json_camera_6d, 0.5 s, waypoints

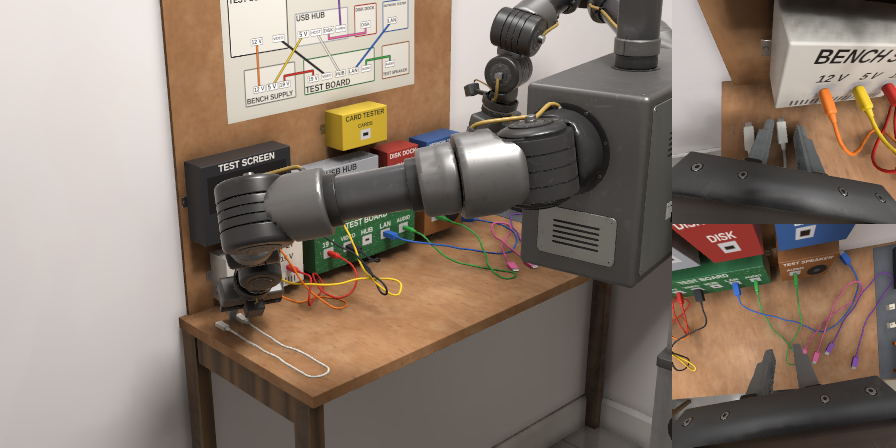R 293 -114 1921, -17 85 50, 70 -26 67, 26. L -173 162 1773, -22 47 86, 94 -14 31, 29. Base. Camera 780, -2 -94 -35
{"right": {"position": [0.293, -0.114, 1.921], "rotation": [-0.698, -0.461, 0.548, 0.697, -0.260, 0.668], "gripper": 0.026}, "left": {"position": [-0.173, 0.162, 1.773], "rotation": [-0.271, -0.872, 0.408, 0.938, -0.145, 0.314], "gripper": 0.029}, "base": [0.000, 0.000, 0.000]}

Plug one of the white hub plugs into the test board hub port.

{"right": {"position": [0.293, -0.113, 1.922], "rotation": [-0.698, -0.462, 0.548, 0.697, -0.260, 0.668], "gripper": 0.026}, "left": {"position": [-0.173, 0.167, 1.775], "rotation": [-0.271, -0.872, 0.408, 0.938, -0.144, 0.315], "gripper": 0.012}, "base": [0.000, 0.000, 0.000]}
